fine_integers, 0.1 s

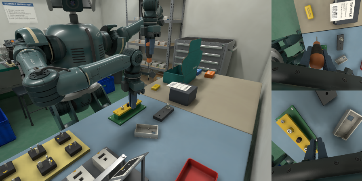R 402 1 79, -2 -1 -100, 94 -34 -1, 8. L 326 219 266, 0 -1 -100, 94 -34 0, 29. Base. Camera 775 -405 413, -59 68 -43, 76 65 -1
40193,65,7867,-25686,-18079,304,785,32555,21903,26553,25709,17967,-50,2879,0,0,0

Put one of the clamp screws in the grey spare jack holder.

44005,3576,7367,-26307,-17175,168,0,32558,21917,26573,25704,17962,-61,0,-17,-8,0
